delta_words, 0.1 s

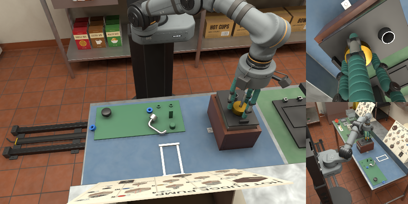R 281 626 518, 0 100 0, -25 0 97, 51. Base. Camera 1571, -3 75 66, 100 3 0

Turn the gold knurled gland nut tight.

R right 1 down 1 cw 1 close 6 B500500500
